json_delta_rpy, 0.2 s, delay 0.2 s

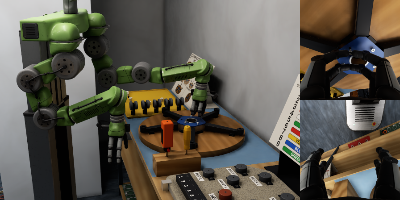R 267 -181 58, 0 0 -100, 0 100 0, 126, tips 18 -74 147, 18 74 147, -18 74 147, -18 -74 147. L 591 221 93, -9 1 -100, -24 -97 1, 4, tips 18 11 131, 18 -10 132, -18 -6 130, -18 6 130. Base. Camera 629 -1594 782, -15 94 -32, 99 15 -1

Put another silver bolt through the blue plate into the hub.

{"left": {"position": {"x": 0.3, "y": -0.2, "z": -2.8}, "rotation": {"roll": -0.1, "pitch": -0.2, "yaw": 0.0}, "grip": 0.00, "index": {"index_x": 0.0, "index_y": 0.9, "index_z": 0.2}}}
